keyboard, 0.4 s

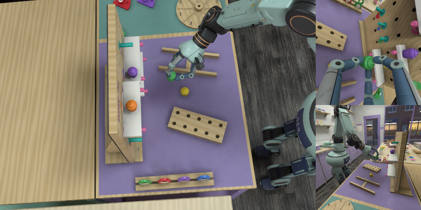R -14 1147 547, -62 65 -44, -77 -37 52, 28, tips 0 -22 146, 18 10 146, -19 11 146. Base. Camera 1368, -6 94 35, 100 6 0

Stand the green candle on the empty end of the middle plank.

> a46 r45 w92 e5 x15
